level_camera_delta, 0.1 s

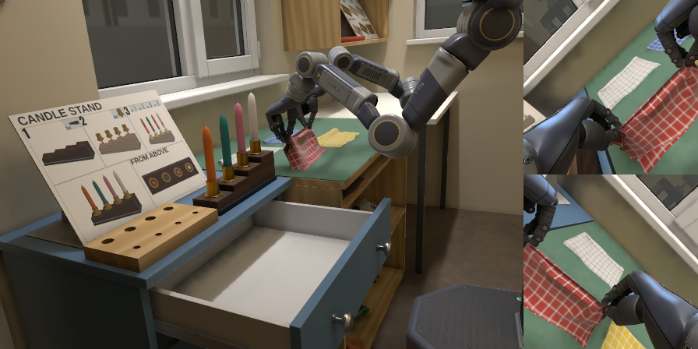R 133 268 1435, 0 100 0, -95 0 33, 0, tips 16 41 125, 24 51 126, 5 47 124, -10 43 56, -22 42 51. L 47 268 1253, 0 100 0, 80 0 -60, 0, tips 21 -43 124, 29 -52 126, 6 -45 124, -10 -43 56, -22 -42 51. Base. Camera 1121, -2 29 96, 100 8 0

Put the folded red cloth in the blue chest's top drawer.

R516479492500502500501t503532484i495483492m499487491r500500500l500500500 L512478493500502500500t498472485i491515493m499511492r500500500l500500501
